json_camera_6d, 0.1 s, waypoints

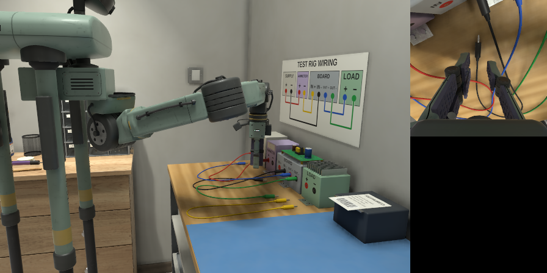R 182 91 1102, 0 98 19, -22 19 -96, 26. Base. Camera 1194, 0 -98 -19
{"arm": {"position": [0.182, 0.091, 1.102], "rotation": [0.976, 0.045, -0.211, -0.216, 0.185, -0.959], "gripper": 0.026}, "base": [0.000, 0.000, 0.000]}

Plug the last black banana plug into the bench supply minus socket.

{"arm": {"position": [0.183, 0.122, 1.110], "rotation": [0.969, 0.049, -0.243, -0.247, 0.188, -0.950], "gripper": 0.026}, "base": [0.000, 0.000, 0.000]}
